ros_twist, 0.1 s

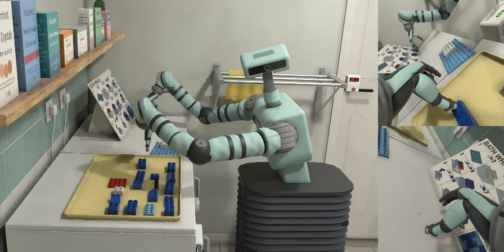R 639 -414 927, -1 0 -100, 86 51 0, 64, tips 13 1 104, 18 78 105, 3 78 105. L 611 45 927, 1 -1 -100, 0 100 -1, 48, tips 13 2 104, 13 -80 106, 5 -37 63. Base. Camera 497 1696 1527, -3 -95 -30, -100 2 4

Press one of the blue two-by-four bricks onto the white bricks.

right_twist: {linear: {x: 0.000, y: 0.003, z: 0.001}, angular: {x: 0.00, y: 0.00, z: 0.00}}
right_gripper: {position: 0.064}
right_thumb: {thumb_x: 0.000, thumb_y: 0.000, thumb_z: 0.000}
right_index: {index_x: 0.000, index_y: 0.000, index_z: 0.000}
right_middle: {middle_x: 0.000, middle_y: 0.000, middle_z: 0.000}
left_twist: {linear: {x: 0.049, y: 0.152, z: -0.071}, angular: {x: -0.02, y: -0.02, z: 0.11}}
left_gripper: {position: 0.048}
left_thumb: {thumb_x: 0.000, thumb_y: 0.000, thumb_z: 0.000}
left_index: {index_x: 0.000, index_y: 0.000, index_z: 0.000}
left_middle: {middle_x: 0.000, middle_y: 0.000, middle_z: 0.000}
cmd_vel: {linear: {x: 0.000, y: 0.000}, angular: {z: 0.00}}
